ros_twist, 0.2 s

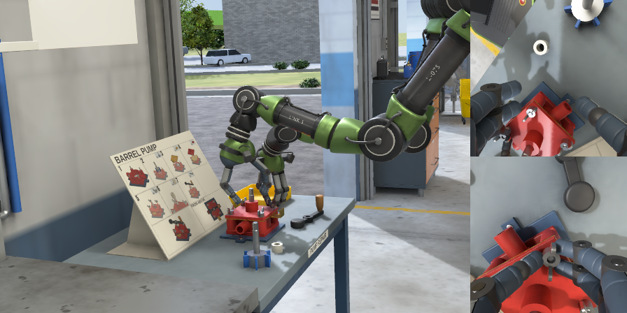R 579 -134 81, 0 0 -100, -75 66 0, 9, tips 0 -13 145, 12 14 146, -12 12 146. L 616 38 149, -22 -9 -97, 90 37 -24, 55, tips 0 36 145, 12 -36 146, -12 -36 146. Camera 406 1560 546, 16 -97 -19, -99 -15 -6

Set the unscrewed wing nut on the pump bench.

right_twist: {linear: {x: 0.001, y: -0.001, z: 0.024}, angular: {x: 0.00, y: 0.00, z: 0.00}}
right_gripper: {position: 0.000}
right_thumb: {thumb_x: 0.000, thumb_y: 0.017, thumb_z: -0.009}
right_index: {index_x: 0.000, index_y: -0.022, index_z: -0.008}
right_middle: {middle_x: 0.000, middle_y: -0.019, middle_z: -0.006}
left_twist: {linear: {x: 0.000, y: 0.000, z: 0.000}, angular: {x: 0.00, y: 0.00, z: 0.00}}
left_gripper: {position: 0.055}
left_thumb: {thumb_x: 0.000, thumb_y: 0.000, thumb_z: 0.000}
left_index: {index_x: 0.000, index_y: 0.000, index_z: 0.000}
left_middle: {middle_x: 0.000, middle_y: 0.000, middle_z: 0.000}
